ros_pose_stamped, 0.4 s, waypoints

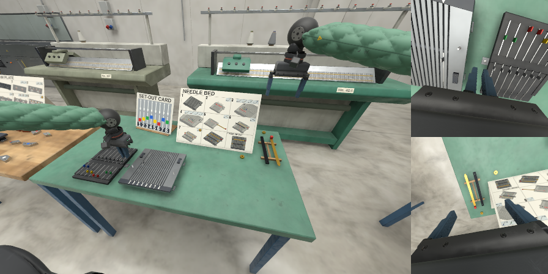R 802 -183 370, 0 0 -100, 0 100 0, 110. L 577 524 80, -1 -1 -100, 0 100 -1, 12. Base. Head 12 37. Camera 147 21 590, 78 16 -60, 20 -98 0
right_pose: {position: {x: 0.8021, y: -0.1828, z: 0.3700}, orientation: {x: 0.000, y: -1.000, z: 0.001, w: 0.000}}
right_gripper: {position: 0.1100}
left_pose: {position: {x: 0.5774, y: 0.5241, z: 0.0805}, orientation: {x: -0.001, y: -1.000, z: 0.003, w: 0.003}}
left_gripper: {position: 0.0118}
base: {forward: 0.0000, left: 0.0000, turn_left: 0.000}
head: {pan: 0.202, tilt: 0.639}

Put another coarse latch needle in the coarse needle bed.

right_pose: {position: {x: 0.8029, y: -0.1849, z: 0.3691}, orientation: {x: 0.000, y: -1.000, z: 0.001, w: 0.000}}
left_pose: {position: {x: 0.5788, y: 0.6877, z: 0.0731}, orientation: {x: 0.000, y: -1.000, z: -0.001, w: 0.001}}
base: {forward: 0.0001, left: 0.0000, turn_left: 0.000}
